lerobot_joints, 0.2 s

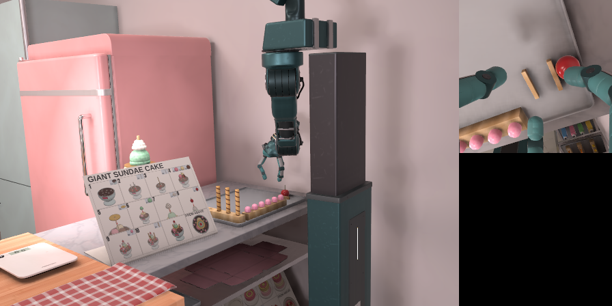R joints 61 39 69 42 -105 99, 388 -399 107, 1 0 -100, -84 -54 -1, 66, tips 0 -42 152, 36 21 153, -36 21 152. Torso joints 751. Base. Camera -756 1314 563, 62 -76 -16, -78 -63 -4
{"j1.pos": 60.7, "j2.pos": 38.9, "j3.pos": 68.6, "j4.pos": 42.4, "j5.pos": -105.1, "j6.pos": 99.1, "grip.pos": 45, "thumb_x.pos": 0.0, "thumb_y.pos": -41.7, "thumb_z.pos": 152.2, "index_x.pos": 35.9, "index_y.pos": 20.7, "index_z.pos": 152.5, "middle_x.pos": -35.9, "middle_y.pos": 20.7, "middle_z.pos": 151.9, "t1.pos": 751.0, "forward.pos": 0.0, "left.pos": 0.0, "turn_left.pos": 0.0}

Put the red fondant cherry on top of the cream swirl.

{"j1.pos": 63.5, "j2.pos": 41.6, "j3.pos": 60.1, "j4.pos": 40.9, "j5.pos": -102.2, "j6.pos": 93.1, "grip.pos": 45, "thumb_x.pos": 0.0, "thumb_y.pos": -41.0, "thumb_z.pos": 152.2, "index_x.pos": 35.7, "index_y.pos": 20.6, "index_z.pos": 152.4, "middle_x.pos": -36.9, "middle_y.pos": 20.9, "middle_z.pos": 151.9, "t1.pos": 751.0, "forward.pos": 0.2, "left.pos": 0.0, "turn_left.pos": 0.0}
